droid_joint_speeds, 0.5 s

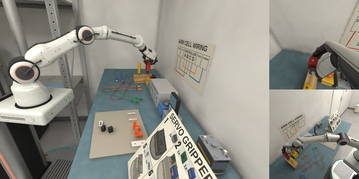R joints -44 57 45 -7 35 36, 687 688 202, -9 53 -84, 99 17 0, 36, tips 20 38 176, 33 95 177, 8 96 178, -14 61 79, -31 59 72. Torso joints 573. Base. Camera 661 -580 518, -7 90 -44, 99 9 4

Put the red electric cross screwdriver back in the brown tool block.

[0.00, 0.00, 0.00, 0.00, 0.00, 0.00, 0.68, -0.005, -0.062, 0.017, 0.002, 0.028, 0.005, 0.002, 0.037, 0.011, 0.000, 0.000, 0.000, 0.000, 0.000, 0.000, 0.000, 0.000, 0.000, 0.000]
